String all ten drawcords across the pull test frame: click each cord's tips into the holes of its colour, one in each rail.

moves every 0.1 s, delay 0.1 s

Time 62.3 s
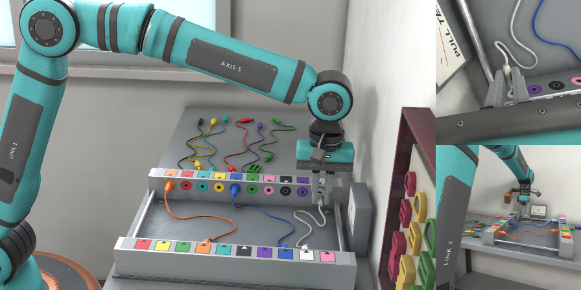C524 R554652517500600500401500510012

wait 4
R499498501
hold
hold
R500499502
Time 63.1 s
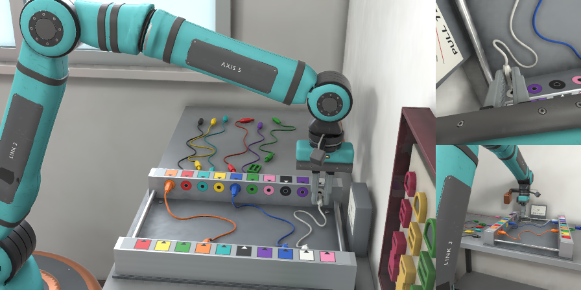C524 R554653517500600500401500510012

R500499504
R500499506
R500498508
R500498508
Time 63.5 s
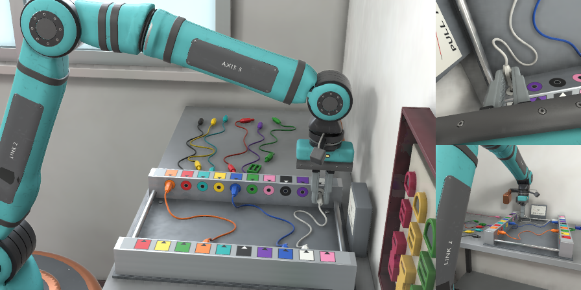C524 R554653519500600500401500510012

R500498508
R500499508
R500498510
R500498510
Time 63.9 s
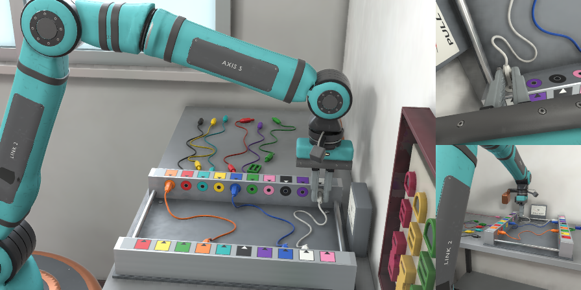C524 R555653520500600500401500511012

R500498510
R500498511
R499499500500500500500
R499498499501500500500
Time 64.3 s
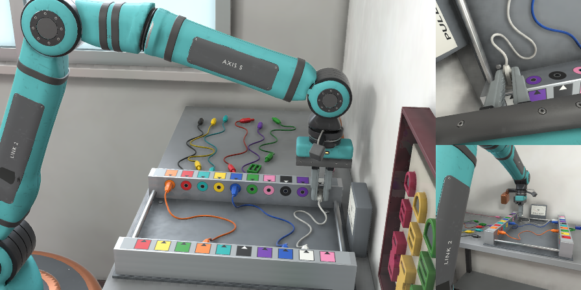C524 R555653522500600499401500511012

hold
R499498499
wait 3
R499498502
R500498505
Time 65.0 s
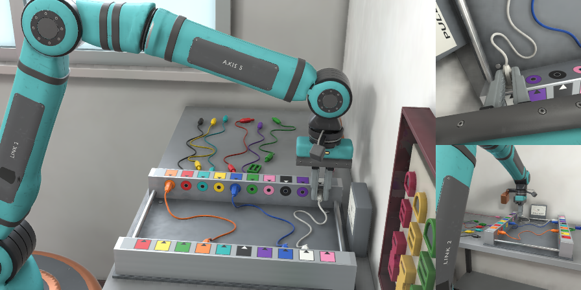C524 R555653522500600500401500511012

R500498507
R500498509
R500498510
R500498512
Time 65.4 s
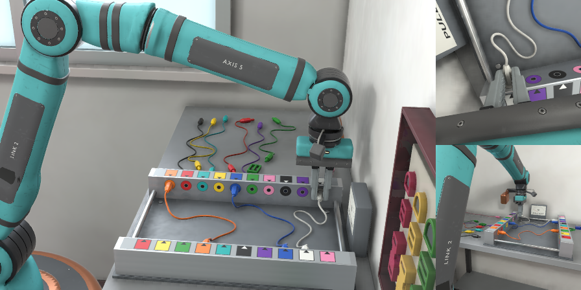C524 R555653522499600499401500511012

R499499501500500500500 B500500500
R499498501501500500500
hold
hold
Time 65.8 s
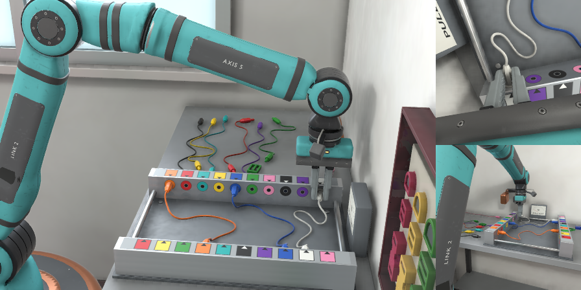C524 R555653522499600499401500511012

hold
hold
R499499501500500500500
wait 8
R499499500500500500512
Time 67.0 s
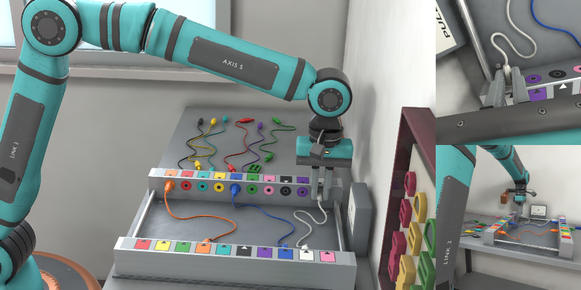C524 R555653522499600499401500511012

hold
hold
hold
R499493499501500499500
R499483496
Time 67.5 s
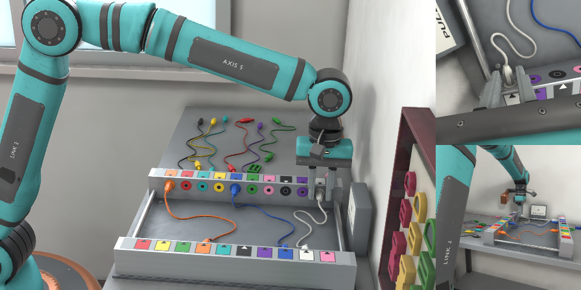C524 R555653522499600499401499511024

R501471498501499499503
R504462505501498498500
R509467522501496497505
R513479543500496496500
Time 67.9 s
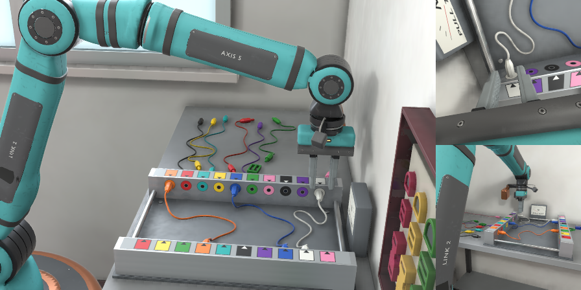C524 R556644522501600500400501510032

R516495560500495496505
R518505570500495495500
R519510572500494495503
R518513572500494495500
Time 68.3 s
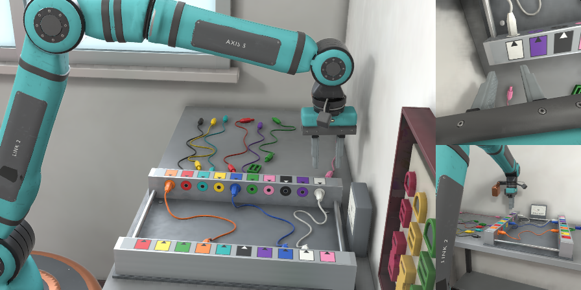C524 R561642541506600500400506504040

R515514565500495496500
R512514553500497497500
R508510536
hold
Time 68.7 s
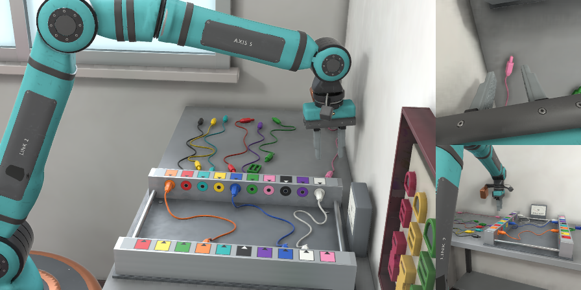C524 R566647561510600500400510499040

R501501507
R499499501
hold
hold
R499506499
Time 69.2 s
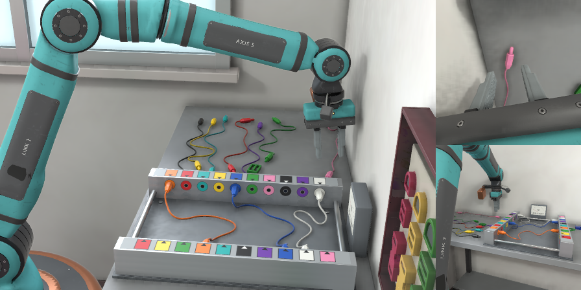C524 R567648564510599500401510499040

R499515498
R500526498
R501531499
R502529500
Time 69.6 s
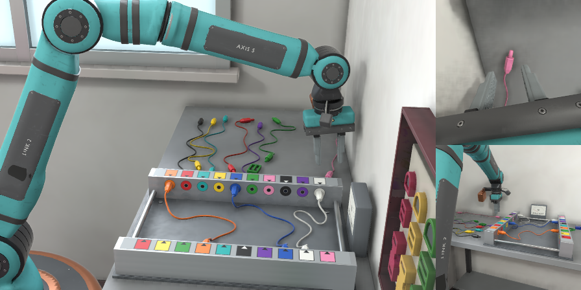C524 R567654564510599500401510499040

R501522500
R501512500
hold
hold
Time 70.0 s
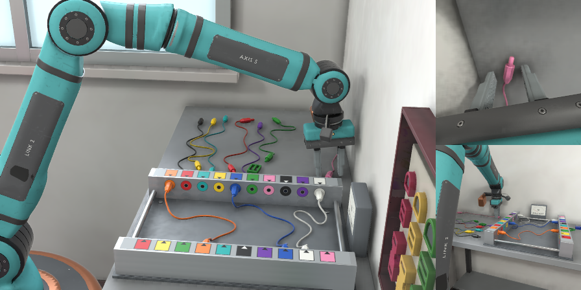C524 R568661564510599500401510499040

R499499499500500499460
hold
hold
hold
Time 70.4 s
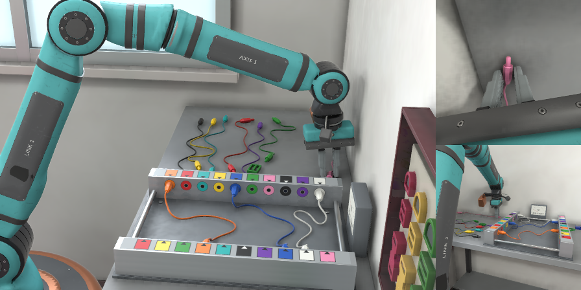C524 R568661564511599500401511499013

hold
hold
R498490500
R497479499
R494461496500500501500
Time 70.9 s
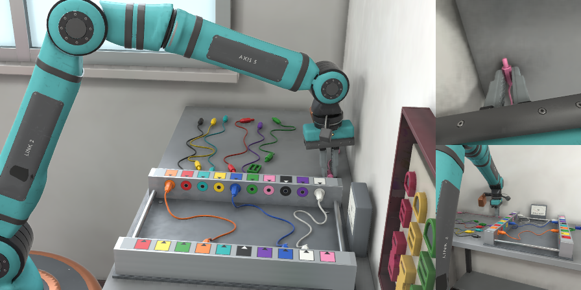C524 R568660564511599500401511499012

R492448489500501501500
R489445475500502502500
R486452459
R485468445500502502500
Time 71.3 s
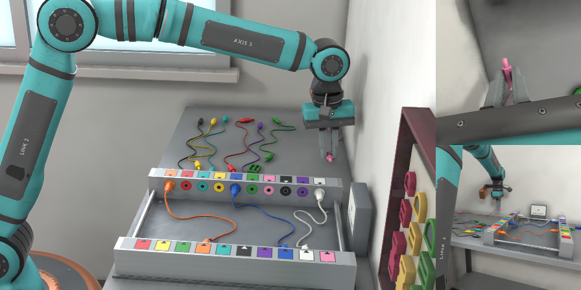C524 R565645560510600500400510500012

R485483435500503503500
R485493431500503503500
R486498429500503503500
R485501429500503502500
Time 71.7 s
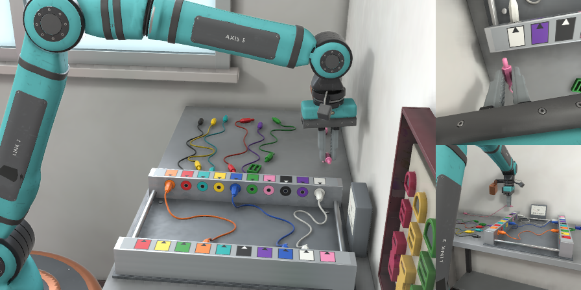C524 R561639539507600500400507503012

R485501429500503502500
R485502429500503502500
R486502429499502503500
R486503429499502503500
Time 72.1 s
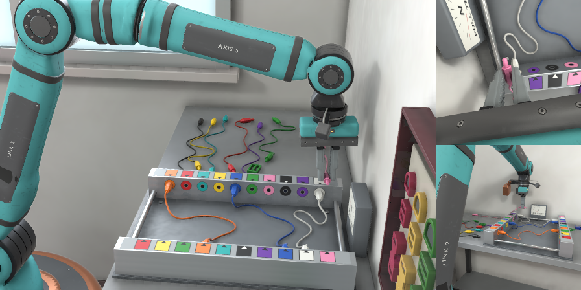C524 R556640516505600501400505506012

R486506430499503503500
R487513432
R488521436500503502500
R491527443
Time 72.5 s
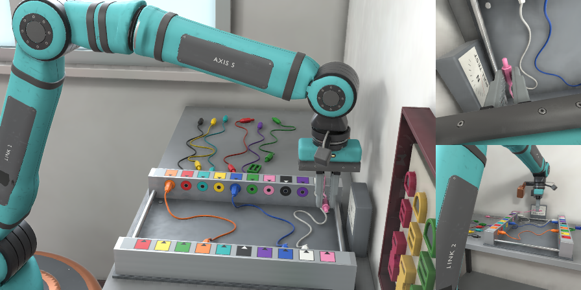C524 R552643493502600501400502509012

R493528452
R495521464499501501500
R496512475
R497504487
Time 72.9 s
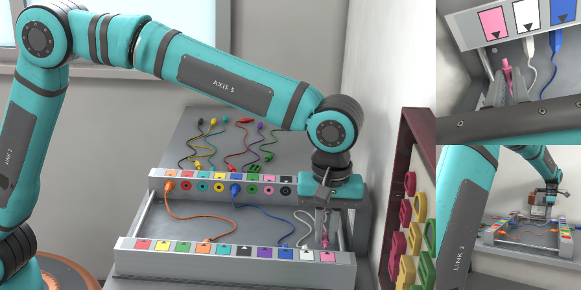C524 R550652478500600501401500510012

hold
hold
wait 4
R500499502
hold
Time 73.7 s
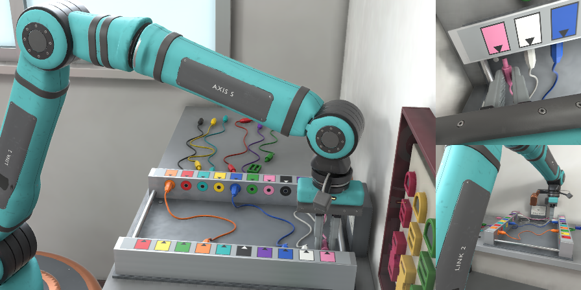C524 R550652475500600500401500511012

hold
R499498502
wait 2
R499498500
R499498497
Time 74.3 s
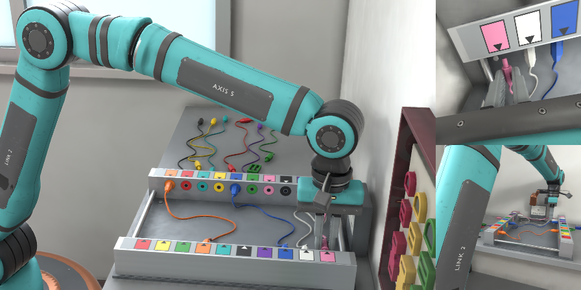C524 R550652476500600500401500511012

R499498495
R498499493
R498499493
R498499493
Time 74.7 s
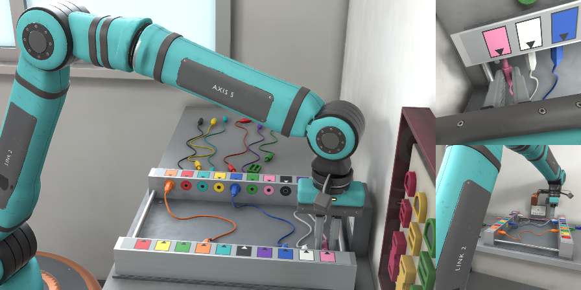C524 R550652474500600500401500511012

R499498494
R499498494
R498498494
R498498493
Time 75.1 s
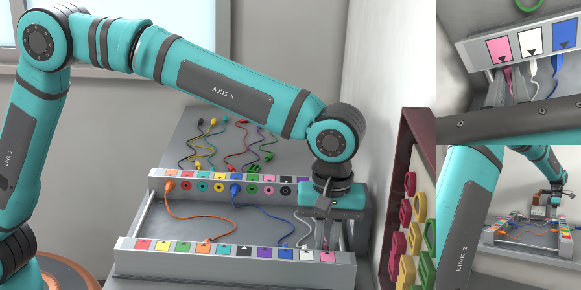C524 R550652472500600501401500510012

R498498492
R498498492
R498498491
R498498490
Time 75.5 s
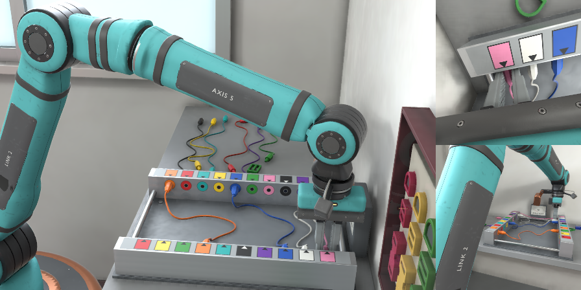C524 R549652470500600501401500510012

R498498490
R499498500499500500500
hold
hold
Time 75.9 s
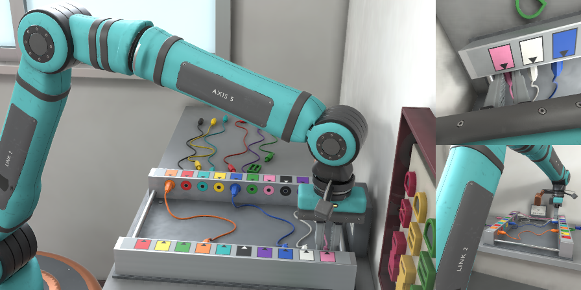C524 R549652470500600501401500510012

hold
hold
hold
R499499501500500500500
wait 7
R499498501500500500512
hold
